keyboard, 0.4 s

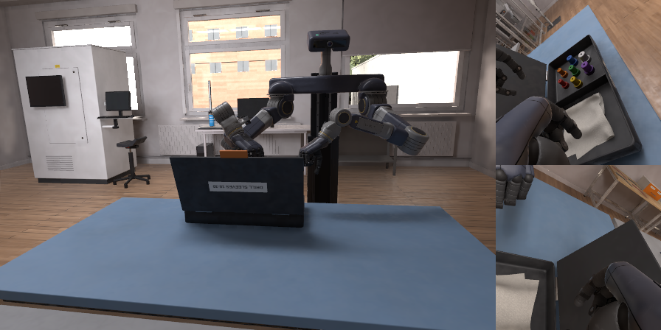R 14 272 1165, 4 100 1, 78 -3 -63, 18, tips 15 24 124, 16 70 125, 6 43 74, -10 40 66, -21 39 60. L 232 305 1268, 0 100 -3, 100 0 3, 25, tips 15 -19 124, 15 -75 126, 6 -43 74, -10 -40 66, -21 -39 60. Base. Camera 470, -1 21 98, 100 3 0

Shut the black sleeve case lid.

R> a18 r47 s8 k2 e16 L> d85 r29 s1 i1 q6 x1
